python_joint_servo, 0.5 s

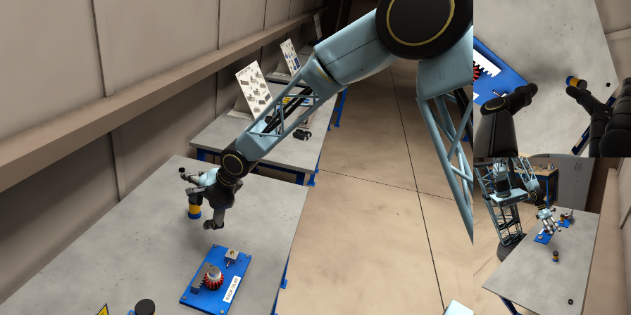R joints 2 31 5 114 -16 8 34, 784 26 150, 46 2 -89, 85 -29 44, 54, tips 0 -40 176, 30 125 157, 0 37 177, -30 124 157. Torso joints 545. Base. Camera 188 527 773, 60 -63 -49, -70 -71 6
arm.servo_j([0.038, 0.534, 0.090, 1.983, -0.280, 0.148, 0.586])
arm.gripper.move(0.054)
arm.move_thumb(0.000, -0.040, 0.176)
arm.move_index(0.030, 0.125, 0.157)
arm.move_middle(0.000, 0.037, 0.177)
arm.move_ring(-0.030, 0.124, 0.157)
torso.move(0.545)
base.move(0.000, 0.000, 0.000)

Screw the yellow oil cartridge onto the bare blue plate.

arm.servo_j([0.318, 0.689, 0.422, 1.735, -0.598, 0.457, -0.062])
arm.move_middle(0.000, 0.038, 0.177)
arm.move_ring(-0.030, 0.125, 0.158)
